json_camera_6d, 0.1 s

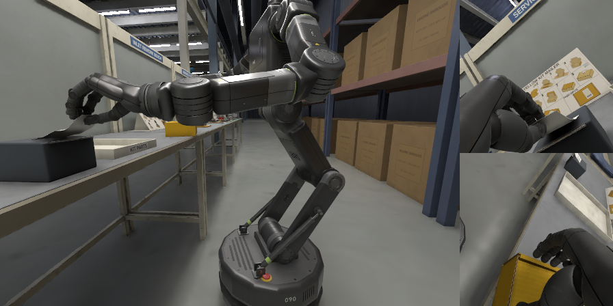R -214 -223 1199, 2 98 18, -12 18 -98, 65, tips 15 7 124, 21 87 125, 4 89 125, -13 89 122, -27 91 108. L -282 -70 413, -80 56 20, 58 81 9, 0, tips 15 -43 123, 21 -54 125, 4 -56 124, -12 -53 121, -28 -53 109. Base. Camera 938, -2 -98 -18
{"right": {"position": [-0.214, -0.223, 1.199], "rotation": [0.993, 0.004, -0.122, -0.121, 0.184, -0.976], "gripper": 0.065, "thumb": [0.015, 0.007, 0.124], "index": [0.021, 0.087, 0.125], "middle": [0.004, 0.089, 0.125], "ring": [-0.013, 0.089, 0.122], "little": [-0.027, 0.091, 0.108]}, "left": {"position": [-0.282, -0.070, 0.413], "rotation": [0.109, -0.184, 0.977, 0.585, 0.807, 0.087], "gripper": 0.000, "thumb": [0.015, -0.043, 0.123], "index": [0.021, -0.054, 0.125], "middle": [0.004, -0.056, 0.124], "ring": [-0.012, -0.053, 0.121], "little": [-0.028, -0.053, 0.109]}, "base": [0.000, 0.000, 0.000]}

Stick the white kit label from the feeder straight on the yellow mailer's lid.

{"right": {"position": [-0.214, -0.222, 1.199], "rotation": [0.993, 0.005, -0.122, -0.120, 0.184, -0.975], "gripper": 0.045, "thumb": [0.015, 0.019, 0.124], "index": [0.021, 0.075, 0.125], "middle": [0.004, 0.077, 0.125], "ring": [-0.013, 0.077, 0.122], "little": [-0.027, 0.080, 0.109]}, "left": {"position": [-0.261, -0.109, 0.403], "rotation": [0.111, -0.185, 0.976, 0.584, 0.807, 0.087], "gripper": 0.000, "thumb": [0.016, -0.048, 0.121], "index": [0.020, -0.048, 0.123], "middle": [0.004, -0.054, 0.123], "ring": [-0.013, -0.054, 0.121], "little": [-0.028, -0.053, 0.109]}, "base": [0.000, 0.000, 0.000]}
